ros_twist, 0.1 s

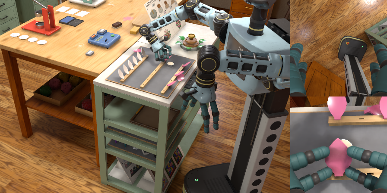R 242 -510 899, -54 46 -71, 66 75 -1, 22, tips 19 -20 109, 19 19 109, -19 18 108, -19 -18 108. L 431 348 1190, 0 0 -100, 24 -97 0, 112, tips 19 66 131, 19 -66 131, -19 -66 131, -19 66 131. Base. Camera 855 1163 1918, -22 -78 -59, -97 25 3

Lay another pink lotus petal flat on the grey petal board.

right_twist: {linear: {x: 0.000, y: 0.000, z: -0.015}, angular: {x: 0.00, y: 0.00, z: 0.00}}
right_gripper: {position: 0.007}
right_thumb: {thumb_x: 0.000, thumb_y: 0.000, thumb_z: 0.000}
right_index: {index_x: 0.000, index_y: 0.000, index_z: 0.000}
right_middle: {middle_x: 0.000, middle_y: 0.000, middle_z: 0.000}
right_ring: {ring_x: 0.000, ring_y: 0.000, ring_z: 0.000}
left_twist: {linear: {x: 0.000, y: 0.000, z: 0.000}, angular: {x: 0.00, y: 0.00, z: 0.00}}
left_gripper: {position: 0.112}
left_thumb: {thumb_x: 0.000, thumb_y: 0.000, thumb_z: 0.000}
left_index: {index_x: 0.000, index_y: 0.000, index_z: 0.000}
left_middle: {middle_x: 0.000, middle_y: 0.000, middle_z: 0.000}
left_ring: {ring_x: 0.000, ring_y: 0.000, ring_z: 0.000}
cmd_vel: {linear: {x: 0.000, y: 0.000}, angular: {z: 0.00}}
